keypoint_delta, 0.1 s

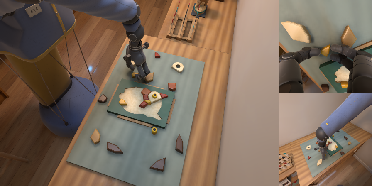R -17 859 706, -1 100 0, 66 1 -75, 28, tips 0 -26 158, 15 24 160, -15 25 160. Base. Camera 893, 0 83 56, 100 0 0

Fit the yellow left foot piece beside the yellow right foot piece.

R501507501496499503502499496t500500500i500501500m500500500 B500500500
